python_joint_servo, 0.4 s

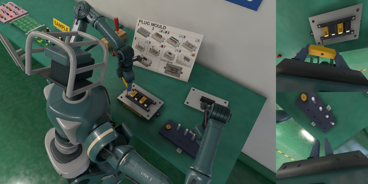R joints 130 76 -108 105 -75 109 -46, 381 -401 181, -1 0 -100, 97 -24 -1, 16. L joints 135 26 -109 122 -51 74 74, 299 59 154, -2 1 -100, -17 -99 0, 75. Torso joints 259. Base. Camera -48 -517 944, 37 49 -79, 82 -57 2
right.servo_j([2.270, 1.320, -1.879, 1.825, -1.308, 1.895, -0.805])
right.gripper.move(0.016)
left.servo_j([2.365, 0.445, -1.897, 2.127, -0.898, 1.292, 1.288])
left.gripper.move(0.075)
torso.move(0.259)
base.move(0.000, 0.000, 0.000)

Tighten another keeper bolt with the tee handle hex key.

right.servo_j([2.268, 1.318, -1.880, 1.822, -1.309, 1.893, -0.807])
left.servo_j([2.347, 0.450, -1.898, 2.142, -0.923, 1.273, 1.210])
left.gripper.move(0.066)
